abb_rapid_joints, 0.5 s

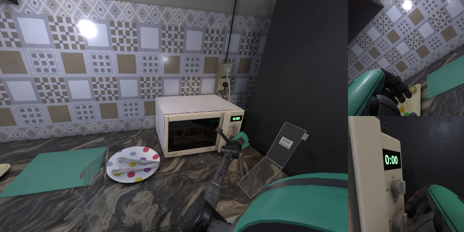R joints 40 4 72 81 -49 -15 58, 403 -780 97, 56 -61 -56, -37 -79 49, 33, tips 15 13 124, 15 80 125, 6 43 74, -10 40 66, -21 39 60. L joints 80 96 -67 143 52 -42 53, 441 228 284, 48 -14 -87, -84 22 -50, 26, tips 15 -27 124, 21 -67 126, 4 -67 125, -12 -68 122, -28 -70 109. Torso joints 325. Base. Head -40 21. Camera 95 -60 527, 69 -60 -40, -64 -76 3
T_ROB_R: MoveAbsJ [40.1,4.5,72.0,80.6,-49.0,-15.5,57.5], vmax, fine, tool0;
T_ROB_R: g_MoveTo 33.3;
T_ROB_R: Set_thumb [14.7,13.4,124.3];
T_ROB_R: Set_index [14.8,79.9,125.5];
T_ROB_R: Set_middle [6.3,43.4,74.3];
T_ROB_R: Set_ring [-9.8,40.0,66.1];
T_ROB_R: Set_little [-21.3,38.8,59.9];
T_ROB_L: MoveAbsJ [79.7,96.3,-67.0,143.4,51.6,-42.1,53.2], vmax, fine, tool0;
T_ROB_L: g_MoveTo 25.5;
T_ROB_L: Set_thumb [15.4,-26.8,123.8];
T_ROB_L: Set_index [21.3,-67.3,125.6];
T_ROB_L: Set_middle [4.1,-67.2,125.2];
T_ROB_L: Set_ring [-12.2,-67.8,121.7];
T_ROB_L: Set_little [-27.8,-69.5,109.4];
Set_torso [324.6];
Set_base [0.0,0.0,0.0];
Set_head [-40.1,21.4];

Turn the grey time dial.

T_ROB_R: MoveAbsJ [40.0,4.4,72.0,80.6,-48.9,-15.6,57.5], vmax, fine, tool0;
T_ROB_R: g_MoveTo 17.9;
T_ROB_R: Set_thumb [14.7,21.8,124.3];
T_ROB_R: Set_index [14.8,70.2,125.5];
T_ROB_R: Set_middle [5.3,43.4,74.3];
T_ROB_R: Set_ring [-9.8,41.0,66.1];
T_ROB_R: Set_little [-21.3,38.8,58.9];
T_ROB_L: g_MoveTo 25.7;
T_ROB_L: Set_thumb [15.4,-27.4,123.9];
T_ROB_L: Set_index [21.4,-68.1,125.6];
T_ROB_L: Set_middle [4.1,-67.8,125.1];
T_ROB_L: Set_ring [-12.2,-67.9,121.8];
T_ROB_L: Set_little [-27.8,-68.9,109.4];
Set_base [-0.1,0.0,0.0];
Set_head [-39.9,21.4];
